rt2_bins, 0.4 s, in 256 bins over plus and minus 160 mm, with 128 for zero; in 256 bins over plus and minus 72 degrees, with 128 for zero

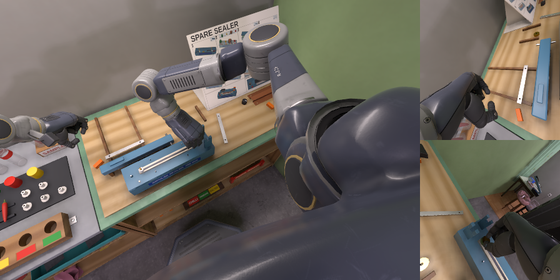R 406 -151 108, 0 0 -100, -88 -47 0, 0, tips 15 35 124, 16 58 125, 7 43 74, -10 40 67, -21 39 60. L 582 171 136, 0 0 -100, -71 71 0, 8, tips 17 -30 106, 18 -63 107, 7 -43 74, -10 -40 66, -21 -39 59. Base. Head -30 60. Camera 91 -32 684, 43 -25 -87, -50 -87 0

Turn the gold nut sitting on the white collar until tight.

0 128 128 128 128 128 45 252 129 129 128 128 128 128 128 128 128 128 128 128 128 128 128 128 128 128 128 128 128 233 128 128 128 128 128 128 128 128 128 128 128 128 128 128 128 128 128 128 128 128
